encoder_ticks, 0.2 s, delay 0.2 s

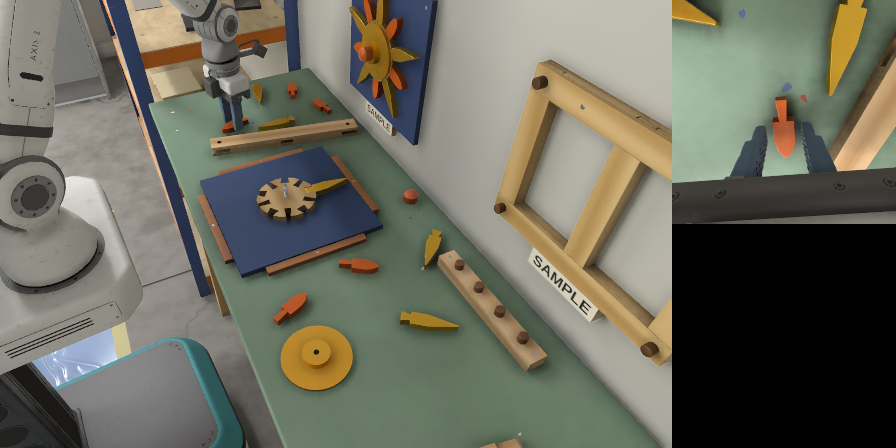R joints -27 26 115 0 39 18, 480 215 22, 0 0 -100, 16 -99 0, 35. Torso joints 449. Camera 192 -730 639, 36 61 -70, 86 -51 0
1736,2344,3361,2044,2488,2256,35,449

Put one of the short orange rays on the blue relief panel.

1737,2348,3363,2045,2483,2255,0,449
